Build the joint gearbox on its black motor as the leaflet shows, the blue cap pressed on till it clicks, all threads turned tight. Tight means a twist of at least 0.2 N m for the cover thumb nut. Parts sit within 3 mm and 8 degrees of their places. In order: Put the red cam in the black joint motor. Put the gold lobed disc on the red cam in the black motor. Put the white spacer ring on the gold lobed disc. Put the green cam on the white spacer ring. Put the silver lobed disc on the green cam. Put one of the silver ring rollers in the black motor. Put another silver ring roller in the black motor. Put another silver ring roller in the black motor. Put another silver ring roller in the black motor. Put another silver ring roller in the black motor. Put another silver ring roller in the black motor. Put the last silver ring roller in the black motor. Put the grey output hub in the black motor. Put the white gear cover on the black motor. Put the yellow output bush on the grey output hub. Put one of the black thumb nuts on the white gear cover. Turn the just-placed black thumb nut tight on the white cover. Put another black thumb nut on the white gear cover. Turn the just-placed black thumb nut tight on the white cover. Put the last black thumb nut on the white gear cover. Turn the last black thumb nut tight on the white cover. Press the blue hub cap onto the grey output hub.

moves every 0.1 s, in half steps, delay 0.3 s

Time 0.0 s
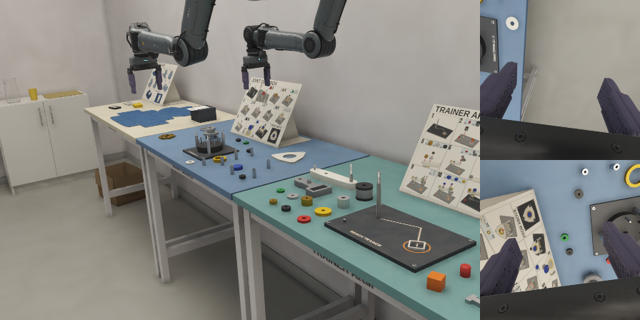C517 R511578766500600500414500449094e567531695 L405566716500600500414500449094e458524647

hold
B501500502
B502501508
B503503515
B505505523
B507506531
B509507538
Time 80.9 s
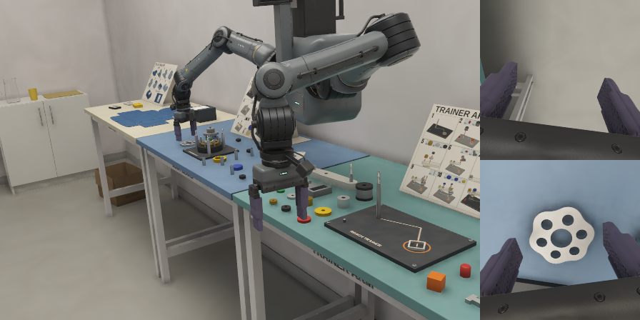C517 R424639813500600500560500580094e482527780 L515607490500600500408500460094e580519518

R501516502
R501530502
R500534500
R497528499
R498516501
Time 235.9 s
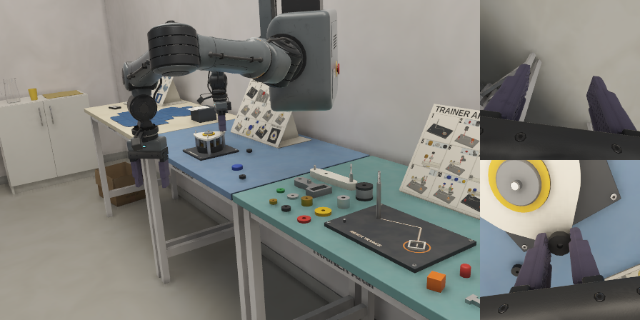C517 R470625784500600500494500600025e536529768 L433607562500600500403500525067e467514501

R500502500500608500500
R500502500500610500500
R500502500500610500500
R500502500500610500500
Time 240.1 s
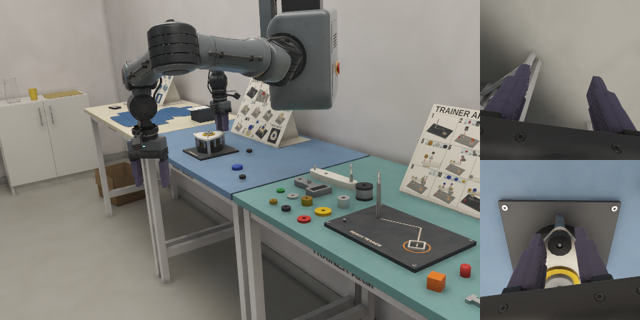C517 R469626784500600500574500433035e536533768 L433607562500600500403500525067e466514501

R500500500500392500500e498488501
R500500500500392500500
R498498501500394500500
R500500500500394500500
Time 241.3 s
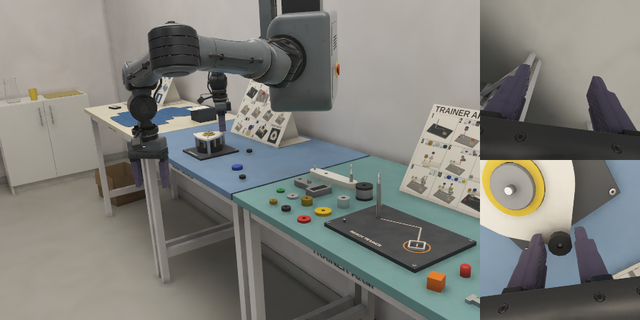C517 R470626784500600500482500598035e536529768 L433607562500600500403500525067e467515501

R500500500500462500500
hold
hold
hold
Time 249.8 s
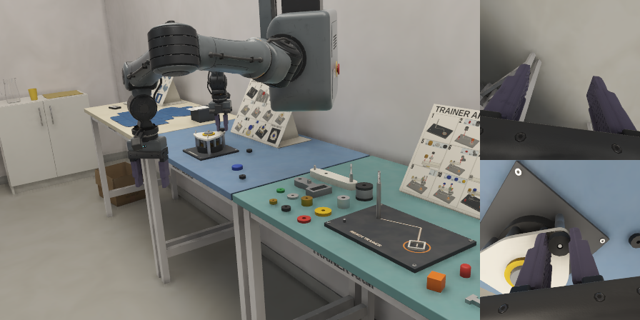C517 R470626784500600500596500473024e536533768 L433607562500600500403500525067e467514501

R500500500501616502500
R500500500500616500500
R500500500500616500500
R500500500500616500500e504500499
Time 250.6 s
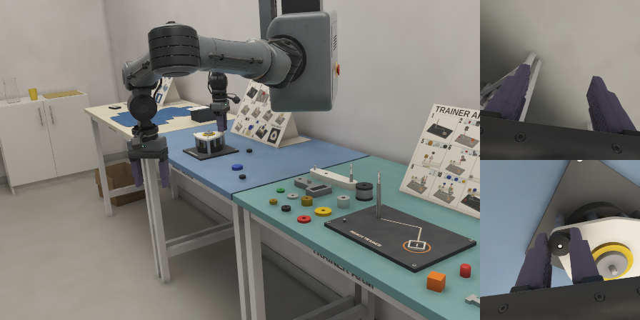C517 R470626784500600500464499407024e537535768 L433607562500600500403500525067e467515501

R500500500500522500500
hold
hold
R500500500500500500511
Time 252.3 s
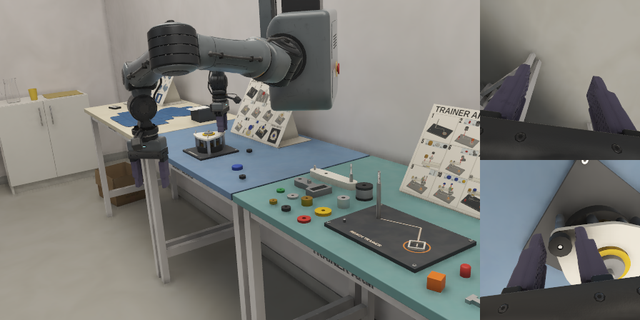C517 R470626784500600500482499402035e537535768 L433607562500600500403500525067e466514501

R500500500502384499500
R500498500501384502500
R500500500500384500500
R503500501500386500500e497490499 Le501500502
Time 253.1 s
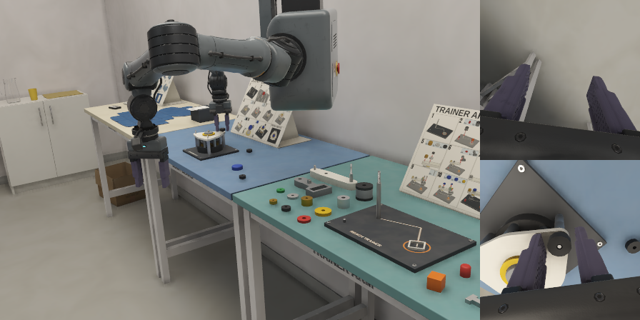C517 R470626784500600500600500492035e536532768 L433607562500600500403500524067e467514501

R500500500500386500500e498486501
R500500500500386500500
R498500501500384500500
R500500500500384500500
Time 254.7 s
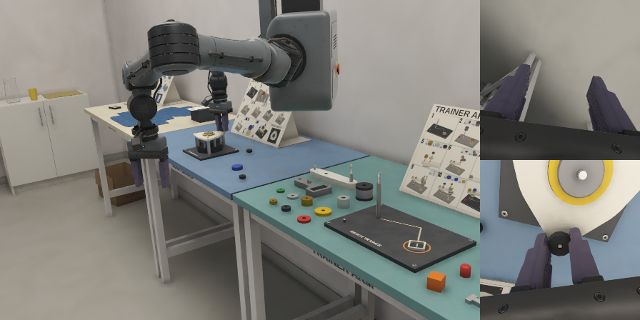C517 R470626784500600501417500556024e535527767 L433607562500600500403500525067e467514501

R500500500500614500500
R500500500500616500500
R500500500500616500500e501504502
R500500500500616500500
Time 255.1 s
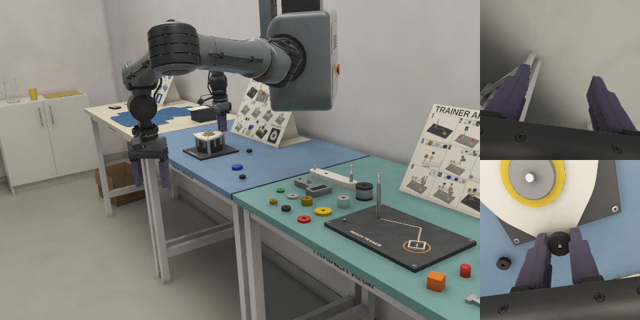C517 R470626784500600500473500596024e536529768 L433607562500600500403500525067e467514501

R500500500500616500500
R500500500500616500500
R500500500500616500500e502502499
R500500500500616500500
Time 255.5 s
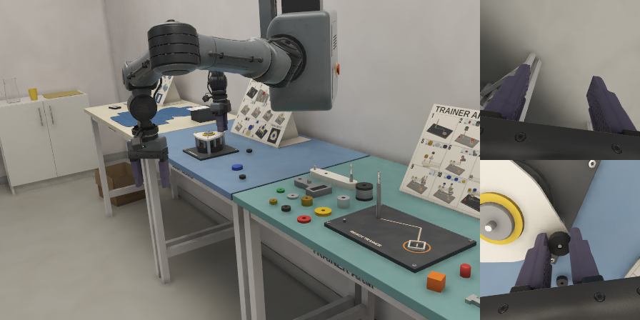C517 R470626784500600500558500582024e536531768 L433607562500600500403500525067e467514501

R500500500500614500500
R500500500501614502500
R500500500501616502500
R501500502500616500500e502498499
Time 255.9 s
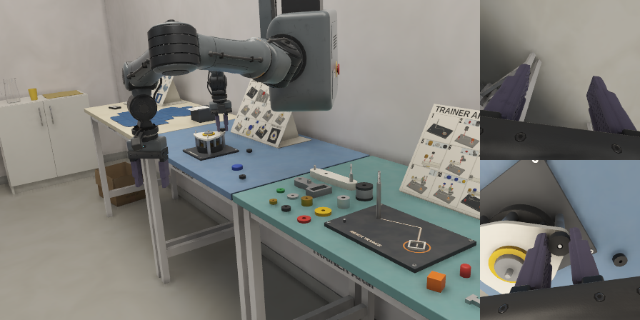C517 R470626784501600500600499506024e536532768 L433607562500600500403500525067e467514501

R501500502500616500500 Le501506497
R500500500500616500500
R503500501500614500500
R502500499500614500500
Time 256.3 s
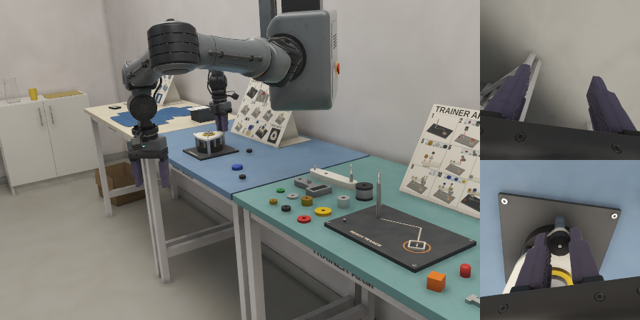C517 R469626784500600500576500435024e536533768 L433607562500600500403500524067e467513502

R502500499500616500500e501500502
R502500499500616500500
R502500499500616500500
R502500499500616500500
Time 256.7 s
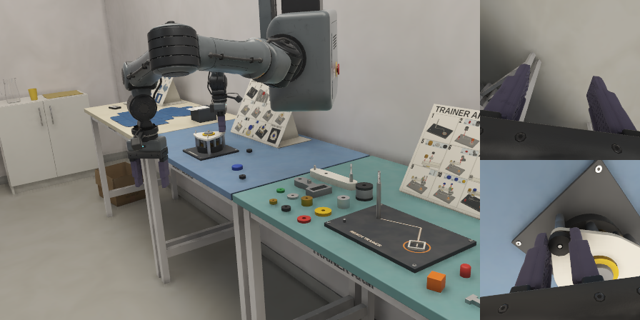C517 R469626784500600500486500401024e537535768 L433607562500600500403500525067e467515501

R502500499502608499500
R502500499502566499500
hold
hold
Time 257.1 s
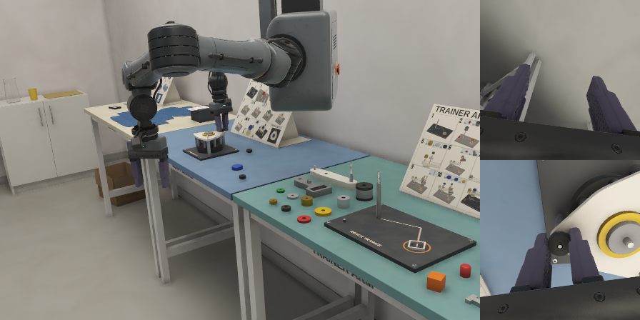C517 R469626784500600500415499448024e537536768 L433607562500600500403500525067e467515501

R502500499500500500500
hold
R502500499502500499511
hold
hold
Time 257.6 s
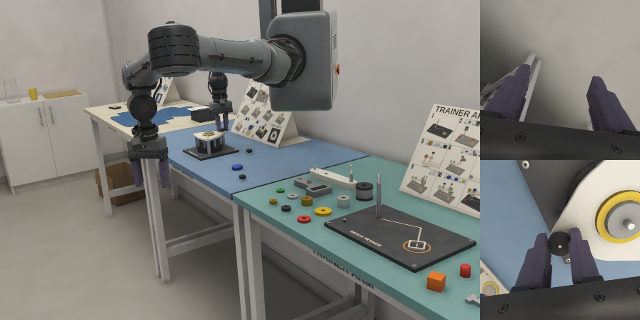C517 R469626784499600500406499465024e538537768 L433607562500600500403500525067e467515501

hold
hold
hold
R498500501500490500500
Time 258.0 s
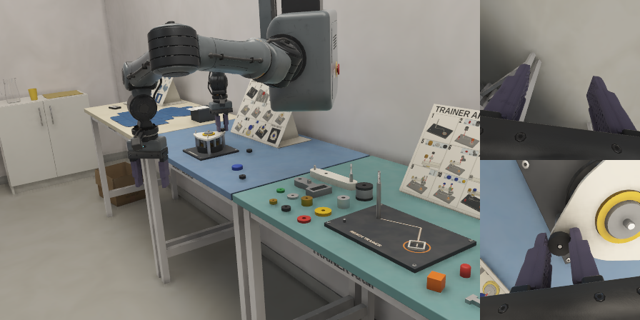C517 R469626784499600500406500466024e538537768 L433607562500600500403500525067e467515501

R498500501500450500500
R500500500500408500500e498490501
R500500500499388498500
R500498500499384498500
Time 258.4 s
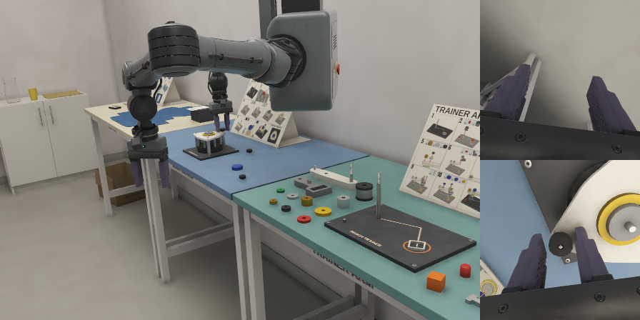C517 R470627784500600500409500457035e538537768 L433607562500600500403500525067e467515501

R499500498500386500500
R500500500500386500500
R500500500500384500500e496488501
R500500500500384500500
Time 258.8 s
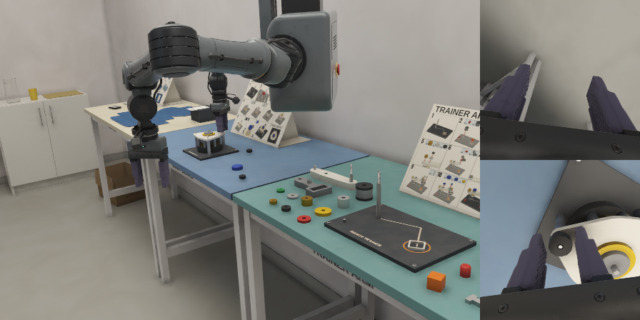C517 R470626784500600500461500408035e537535768 L433607562500600500403500525067e467515501

R500500500500384500500
R502502499500386500500
R500500500500386500500
R498498501500384500500
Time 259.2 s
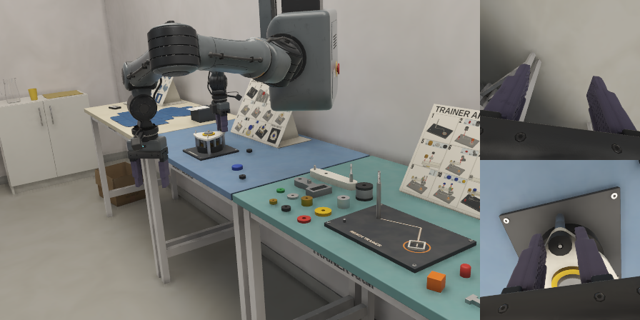C517 R470626784500600500557500418035e536533768 L433607562500600500403500525067e467514501

R500500500500384500500
R500500500500384500500e498490501
R500500500500384500500
R498498501500386500500
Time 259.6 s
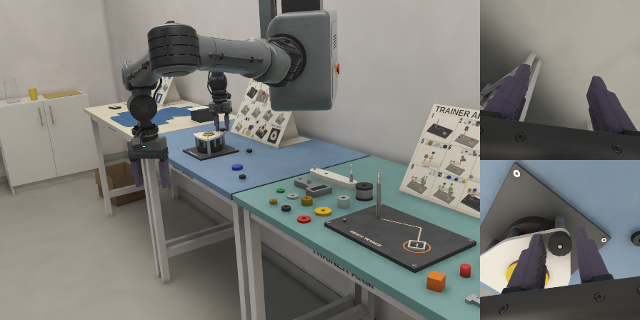C517 R469626784500600500600500492035e536533768 L433607562500600500403500525067e467514501

R501500502500386500500
R500500500500384500500e499488503
R502500499500384500500
R500500500498384501500
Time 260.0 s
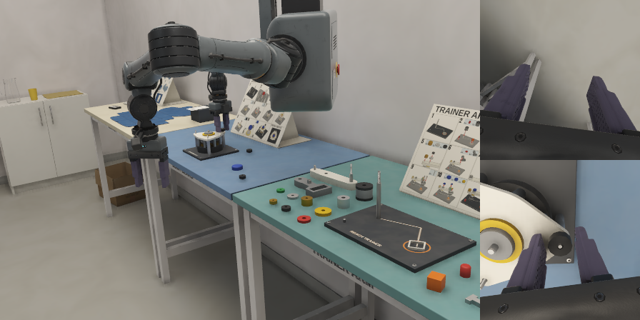C517 R469626784500600500569500572035e536531768 L433607562500600500403500525067e467515501

R501502502500386500500
R500500500500386500500
R499500498500384500500e496490498
R500500500500392500465
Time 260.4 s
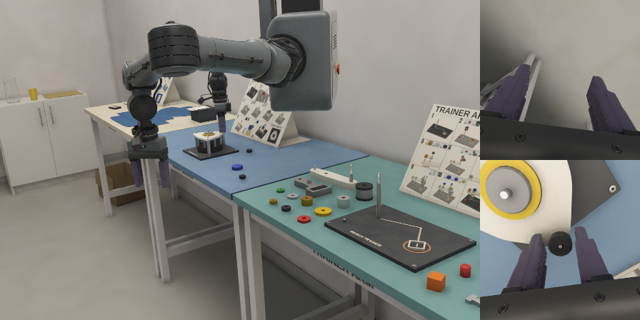C517 R470627784500600500488500599035e536530768 L433607562500600500403500525067e467515501

R500498500500434500500
R500500500500478500500
hold
hold
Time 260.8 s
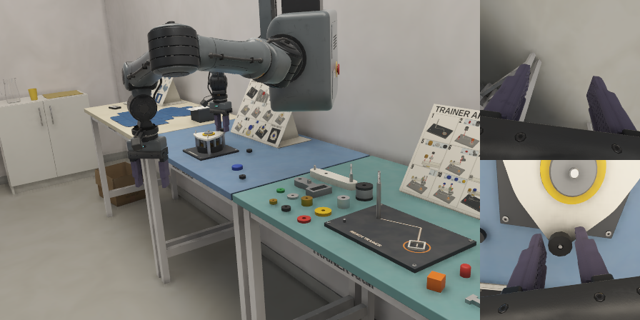C517 R470627784500600500420500559035e535528768 L433607562500600500403500525067e467515501

hold
R500500500500508500500
R500500500500550500500
R500500500500592500500
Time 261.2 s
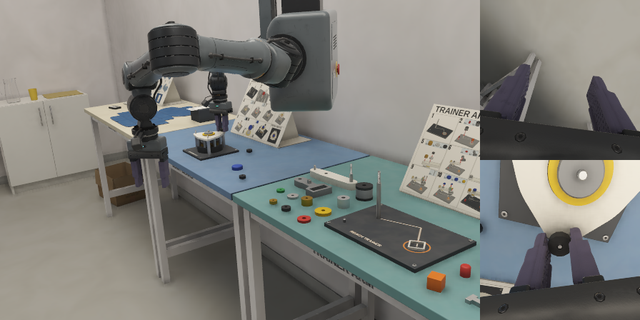C517 R470627784500600500417500556025e535528768 L433607562500600500403500525067e467515501

R500500500500612500500e500502500
R500500500500616500500
R500500500500616500500
R500500500500616500500
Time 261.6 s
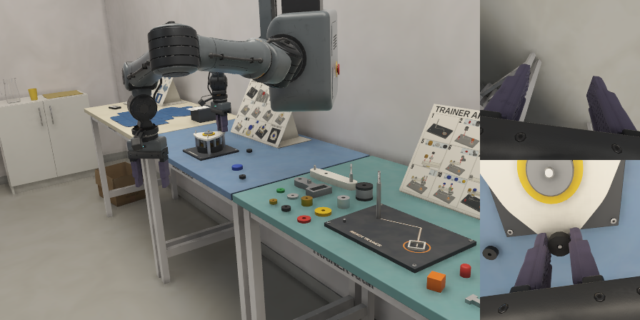C517 R470627784500600500452500588025e535529768 L433607562500600500403500525067e467515501

R500500500500614500500
R500500500500616500500
R500498500500616500500e501504502
R500498500500614500500
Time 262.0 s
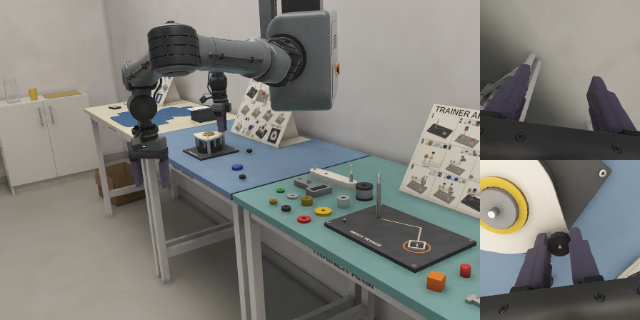C517 R470627784500600500538500592025e536530768 L433607562500600500403500525067e467514501

R500498500500616500500
R500498500500616500500
R500498500500614500500e501502502
R500498500500616500500
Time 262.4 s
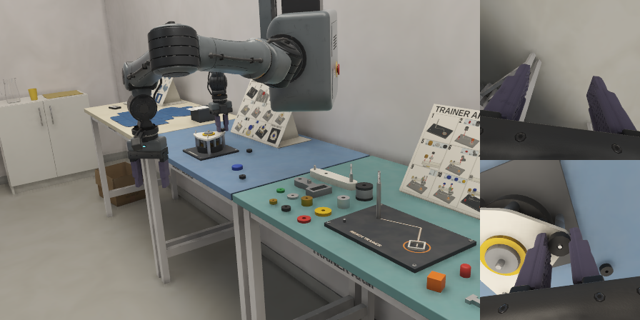C517 R470627784500600500596500529025e536532768 L433607562500600500403500525067e467515501

R500498500500616500500
R500498500500616500500
R501498502500616500500e503500501
R500498500500616500500
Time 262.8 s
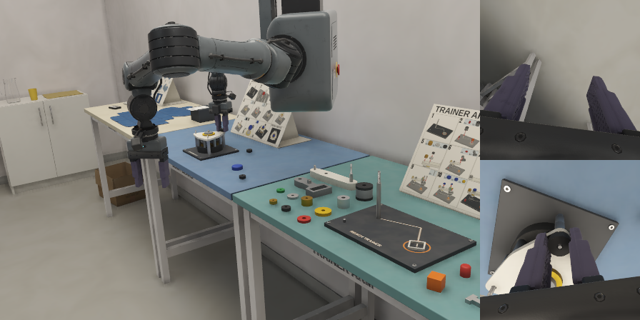C517 R469627784500600500582500443025e536533768 L433607562500600500403500525067e467515501

R500498500500616500500
R502498499500616500500
R500498500500616500500
R500498500500618500500
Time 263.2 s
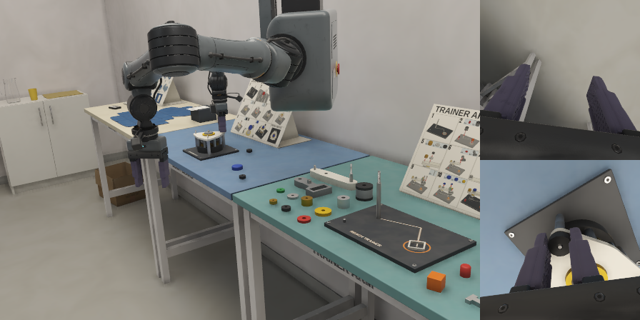C517 R469627784500600500508500400025e537534768 L433607562500600500403500525067e467514501

R500498500500620500500e498500501
R500498500500612500500
R498498501500570500500
hold
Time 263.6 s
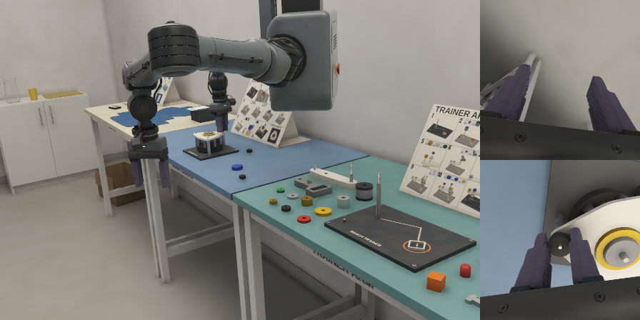C517 R470627784500600500429500430025e537536768 L433607562500600500403500525067e467515501

R500500500500506500500
hold
hold
R500500500500502500511
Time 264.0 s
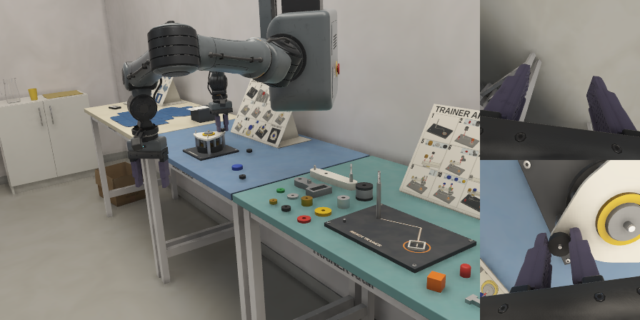C517 R470627784500600500407500464024e537536768 L433607562500600500403500525067e467514501

hold
hold
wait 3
R500496500
R500474500
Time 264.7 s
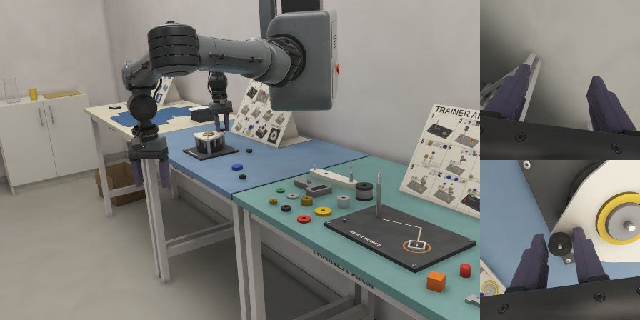C517 R470627784500600500407500464031e537536768 L433607562500600500403500525067e467514501

R502454499500496500507
R513458491500478500500
R528474481500458500500
R542496469500436500500
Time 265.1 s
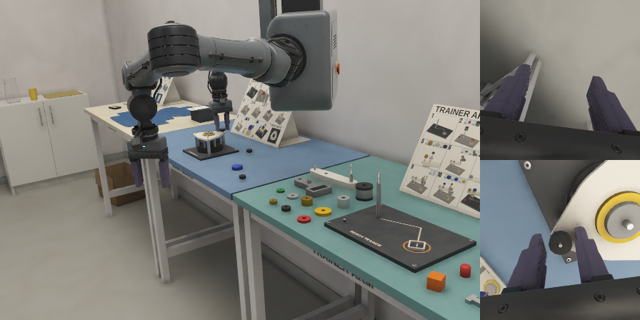C517 R470624784500600500406500465035e538536768 L433607562500600500403500525067e467515501

R550514463499418498500
R553526461499410498500
R552534459500410500500
R555540460500410500500
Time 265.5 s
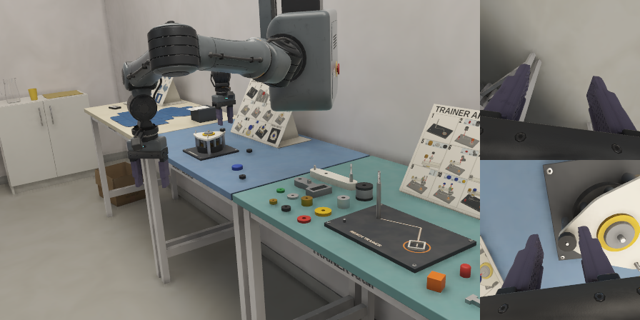C517 R475618780499600500422500438042e545534769 L433607562500600500403500525067e467515501

R555544460500410500500
R550546460499416498500
R544546465499424498500
R535544473498440501500
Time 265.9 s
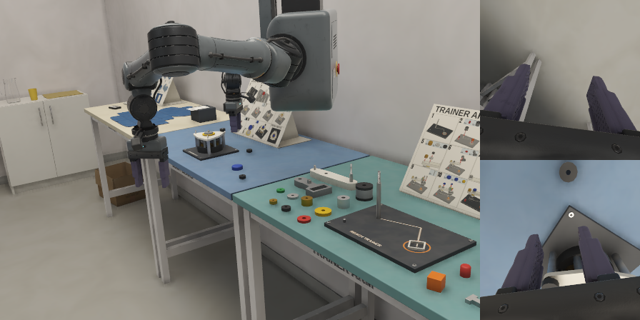C517 R487625771500600500480500402042e556534769 L433607562500600500403500525067e467515501

R526538482498460501500
R513522491500478500500
hold
R498500501
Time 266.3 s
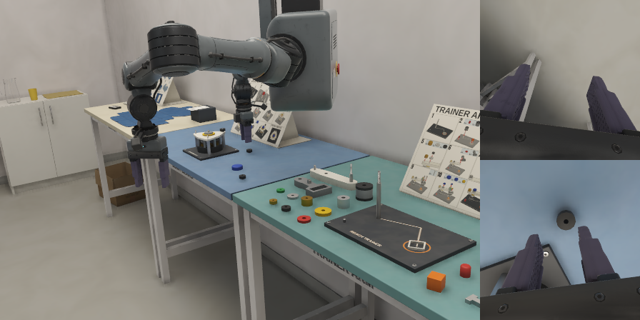C517 R496634763500600500532500405042e562534768 L433607562500600500403500524067e467514501

hold
R500502500500496500500
R500508500500466500500
R500514500500436500500
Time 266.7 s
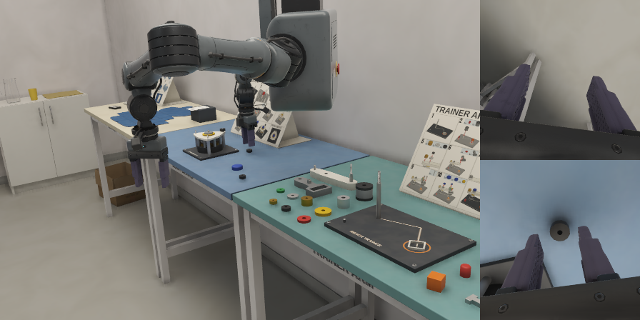C517 R498638762500600500545500411042e563535768 L433607562500600500403500525067e467514501

R500518500500428500500
R500520500500438500500
R500526500500464500500
R500530500500488500460
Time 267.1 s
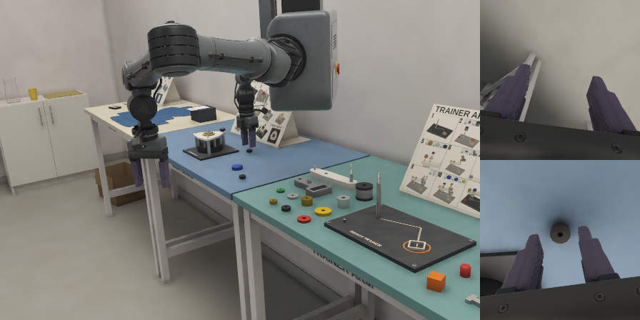C517 R498640762500600500566500425042e562535768 L433607562500600500403500525067e467514501

R500518500500498500460
R500506500500500500460
R500500500500500500460
hold
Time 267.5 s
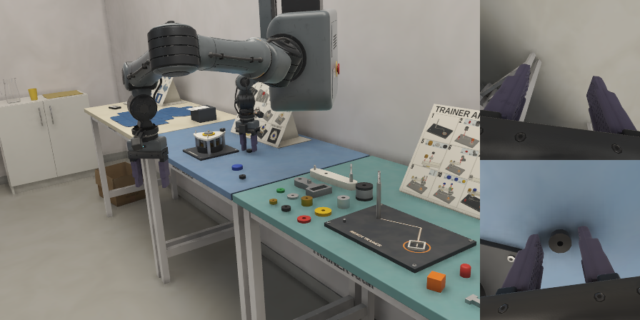C517 R498645762500600500585500447042e560537768 L433607562500600500403500525067e467514501

hold
hold
hold
R498470501
R492442503500492500500
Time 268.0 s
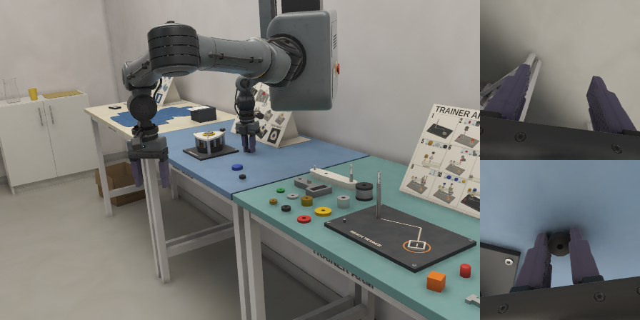C517 R498647762500600500585499448024e559537768 L433607562500600500403500525067e467514501

R474430511500462500500
R451432517500430500500
R439442521500414500500
R436454523500408500500
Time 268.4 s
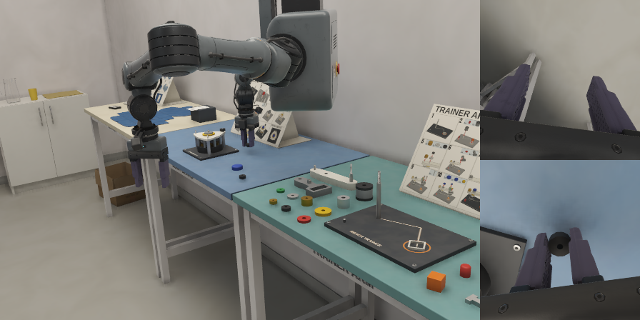C517 R498640762500600500587500450024e561535768 L433607562500600500403500525067e467514501

R434464524500406500500
R434468524502406499500
R434472524502406499500e436494498
R434476524500404500500
